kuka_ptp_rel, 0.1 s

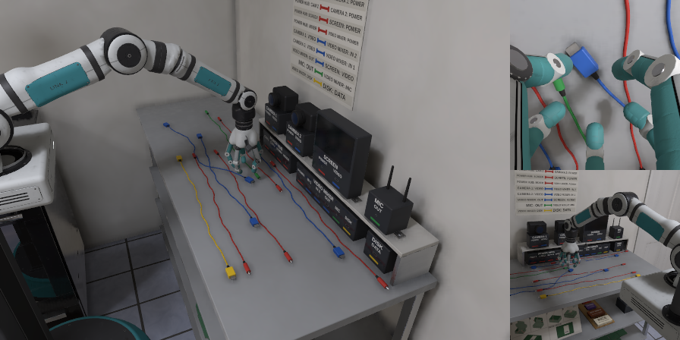R joints -10 66 59 -1 55 -101, 744 123 63, 0 -1 -100, -37 93 -1, 61, tips 0 -44 147, 36 -12 149, 21 29 147, -21 29 147, -36 -12 149. Torso joints 790. Base. Camera 324 -932 755, 34 78 -53, 92 -40 0

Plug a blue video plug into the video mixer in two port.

GRIP(51.7)
SET_index({index_x -4.8, index_y 1.3, index_z -1.2})
SET_little({little_x 4.8, little_y 1.3, little_z -1.2})
